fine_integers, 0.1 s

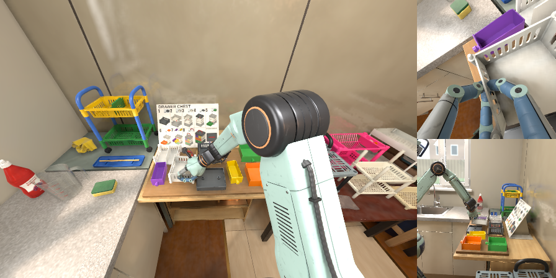R 496 184 94, 20 68 -71, 32 -73 -61, 0, tips 0 -5 145, 7 6 146, -5 3 145. Base. Camera 54 184 653, 76 -24 -61, -30 -95 0
49631,18448,9403,-23731,-2966,-3953,0,0,-481,14517,742,596,14571,-542,273,14539,0,0,0

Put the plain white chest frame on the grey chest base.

49696,18433,9576,-23722,-2963,-3941,5343,0,2902,11624,-3215,-1834,10078,3277,-1897,10005,1,0,0
